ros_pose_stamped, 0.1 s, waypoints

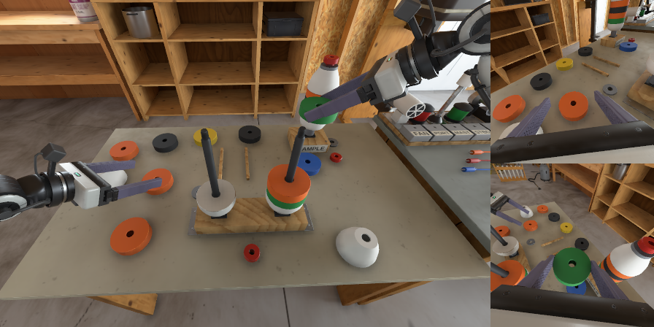R 570 -179 247, 43 58 -70, 81 -59 0, 89. L 504 289 77, 69 -46 -56, -56 -83 0, 110. Base. Head 0 46. Camera 150 0 488, 69 0 -72, 0 -100 0
right_pose: {position: {x: 0.5697, y: -0.1788, z: 0.2473}, orientation: {x: -0.821, y: -0.418, z: -0.349, w: 0.175}}
right_gripper: {position: 0.0888}
left_pose: {position: {x: 0.5036, y: 0.2895, z: 0.0769}, orientation: {x: 0.843, y: -0.259, z: 0.451, w: 0.137}}
left_gripper: {position: 0.1095}
base: {forward: 0.0000, left: 0.0000, turn_left: 0.000}
head: {pan: 0.001, tilt: 0.810}

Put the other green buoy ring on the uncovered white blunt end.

right_pose: {position: {x: 0.5240, y: -0.1203, z: 0.2833}, orientation: {x: -0.816, y: -0.424, z: -0.349, w: 0.181}}
right_gripper: {position: 0.0764}
left_pose: {position: {x: 0.5101, y: 0.2882, z: 0.0741}, orientation: {x: 0.847, y: -0.246, z: 0.453, w: 0.130}}
base: {forward: 0.0002, left: 0.0001, turn_left: 0.000}
head: {pan: -0.007, tilt: 0.808}
